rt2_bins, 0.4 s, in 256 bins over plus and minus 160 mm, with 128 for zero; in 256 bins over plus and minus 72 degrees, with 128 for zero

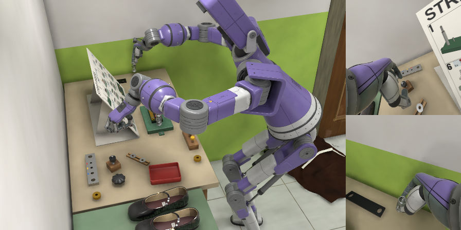R 616 -424 99, 36 11 -93, 31 -95 0, 9, tips 15 29 124, 15 64 125, 7 44 67, -10 41 59. L 603 218 142, 0 0 -100, -87 -50 0, 20, tips 17 -22 106, 17 -71 107, 6 -43 74, -10 -40 66. Base. Camera 335 1490 1155, 4 -80 -59, -100 -2 -3

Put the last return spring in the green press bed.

0 114 170 172 128 128 154 255 128 128 128 128 128 128 128 128 126 128 129 127 128 128 128 128 128 128 203 128 128 128 128 128 128 128 128 128 128 128 128 128 128 128
